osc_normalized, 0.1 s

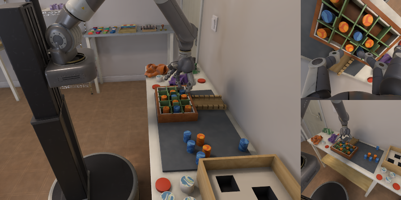R 593 -67 945, 1 0 -100, -26 97 0, 42, tips 0 -34 176, 30 123 159, 0 31 178, -30 121 161. Camera 198 -930 1453, 20 82 -53, 97 -26 -4

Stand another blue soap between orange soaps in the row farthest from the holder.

[-0.045, -0.130, 0.000, 0.001, -0.001, -0.151, 0.46, 0.000, 0.000, 0.000, 0.000, 0.000, 0.000, 0.000, 0.000, 0.000, 0.000, 0.000, 0.000]
